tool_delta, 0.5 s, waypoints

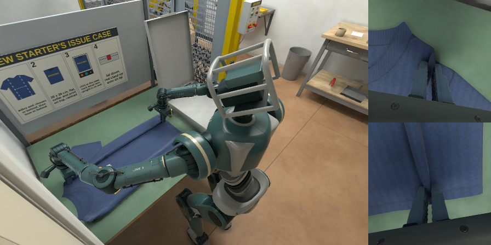R -124 892 921, -4 100 -3, -71 -1 70, 8. L -556 892 479, -14 98 -13, -70 -1 71, 9. Base. Camera 907, 1 70 71, 100 -2 0

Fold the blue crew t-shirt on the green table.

R500500501500500500496 L500500502500500500495 B500500500
